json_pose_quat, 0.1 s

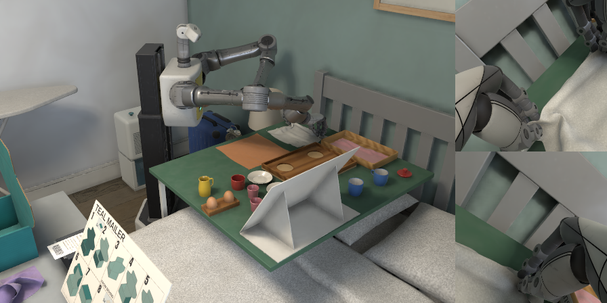R 729 -86 23, 31 21 -93, 77 52 37, 0, tips 17 42 135, 25 54 136, 6 54 136, -11 51 131. L 595 37 23, 26 9 -96, -90 -33 -27, 0, tips 18 -46 132, 24 -60 135, 7 -60 134, -11 -57 131. Base. Camera 449 -2114 978, -8 88 -47, 100 8 -1
{"right": {"position": [0.729, -0.086, 0.023], "rotation": [0.090, 0.458, 0.868, 0.167], "gripper": 0.000, "thumb": [0.017, 0.042, 0.135], "index": [0.025, 0.054, 0.136], "middle": [0.006, 0.054, 0.136], "ring": [-0.011, 0.051, 0.131]}, "left": {"position": [0.595, 0.037, 0.023], "rotation": [0.113, -0.812, 0.567, -0.079], "gripper": 0.000, "thumb": [0.018, -0.046, 0.132], "index": [0.024, -0.060, 0.135], "middle": [0.007, -0.060, 0.134], "ring": [-0.011, -0.057, 0.131]}, "base": [0.000, 0.000, 0.000]}

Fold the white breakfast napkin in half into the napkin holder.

{"right": {"position": [0.734, -0.081, 0.024], "rotation": [0.090, 0.458, 0.868, 0.168], "thumb": [0.019, 0.060, 0.129], "index": [0.023, 0.044, 0.132], "middle": [0.006, 0.049, 0.133]}, "left": {"position": [0.602, 0.042, 0.023], "rotation": [0.113, -0.812, 0.567, -0.080], "thumb": [0.018, -0.053, 0.129], "index": [0.023, -0.054, 0.133], "middle": [0.007, -0.058, 0.133]}}
